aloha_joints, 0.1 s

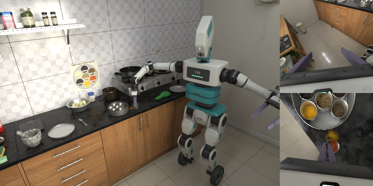R joints 82 75 -92 94 -95 80 68, 436 -466 42, 2 -3 -100, -75 -66 1, 5. L joints -35 56 75 102 105 -97 128, 333 529 232, 60 -42 -68, -63 -78 -8, 128. Torso joints 374. Base. Camera 1439 749 849, -61 -69 -40, -73 68 -6
[-0.607, 0.978, 1.310, 1.772, 1.834, -1.690, 2.240, 1.00, 1.428, 1.315, -1.614, 1.646, -1.659, 1.390, 1.191, 0.04, 0.374, 0.000, 0.000, 0.000]

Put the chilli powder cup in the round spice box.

[-0.607, 0.978, 1.311, 1.772, 1.834, -1.690, 2.240, 1.00, 1.438, 1.318, -1.605, 1.649, -1.650, 1.406, 1.183, 0.00, 0.374, 0.000, 0.000, 0.000]
